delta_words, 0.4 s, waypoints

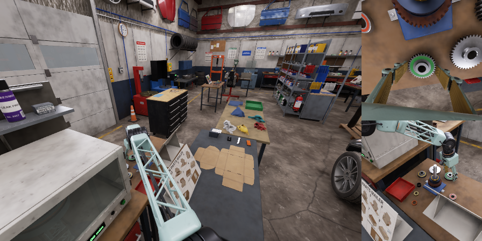R -507 961 1139, -14 98 15, -71 0 -70, 101. Camera 989, 0 43 90, 100 0 0

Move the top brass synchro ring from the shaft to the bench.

R right 1 down 2 near 1 tipaway 0 open 9
